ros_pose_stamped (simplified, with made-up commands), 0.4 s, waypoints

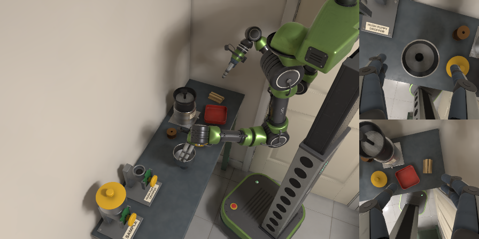R 482 -49 303, 33 9 -94, 27 -96 0, 90, tips 0 -54 146, 12 53 147, -12 53 147. L 340 420 180, 29 16 -94, 49 -87 0, 126, tips 0 75 145, 12 -74 146, -12 -74 147. Base. Camera -268 1051 1376, 48 -46 -75, -70 -71 -1
right_pose: {position: {x: 0.4822, y: -0.0487, z: 0.3025}, orientation: {x: -0.975, y: -0.136, z: -0.173, w: 0.024}}
right_gripper: {position: 0.0898}
right_thumb: {thumb_x: 0.0000, thumb_y: -0.0539, thumb_z: 0.1456}
right_index: {index_x: 0.0115, index_y: 0.0529, index_z: 0.1468}
right_middle: {middle_x: -0.0115, middle_y: 0.0529, middle_z: 0.1465}
left_pose: {position: {x: 0.3395, y: 0.4197, z: 0.1802}, orientation: {x: -0.953, y: -0.252, z: -0.162, w: 0.041}}
left_gripper: {position: 0.1261}
left_thumb: {thumb_x: 0.0000, thumb_y: 0.0753, thumb_z: 0.1454}
left_index: {index_x: 0.0115, index_y: -0.0736, index_z: 0.1464}
left_middle: {middle_x: -0.0115, middle_y: -0.0741, middle_z: 0.1470}
base: {forward: 0.0000, left: 0.0000, turn_left: 0.000}

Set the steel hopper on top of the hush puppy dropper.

right_pose: {position: {x: 0.4823, y: -0.0485, z: 0.3025}, orientation: {x: -0.975, y: -0.136, z: -0.173, w: 0.024}}
right_gripper: {position: 0.0899}
right_thumb: {thumb_x: 0.0000, thumb_y: -0.0542, thumb_z: 0.1456}
right_index: {index_x: 0.0115, index_y: 0.0527, index_z: 0.1464}
right_middle: {middle_x: -0.0115, middle_y: 0.0530, middle_z: 0.1470}
left_pose: {position: {x: 0.3405, y: 0.4149, z: 0.1750}, orientation: {x: -0.954, y: -0.253, z: -0.155, w: 0.041}}
left_gripper: {position: 0.1255}
left_thumb: {thumb_x: 0.0000, thumb_y: 0.0733, thumb_z: 0.1454}
left_index: {index_x: 0.0115, index_y: -0.0722, index_z: 0.1464}
left_middle: {middle_x: -0.0115, middle_y: -0.0721, middle_z: 0.1470}
base: {forward: 0.0002, left: 0.0001, turn_left: -0.001}
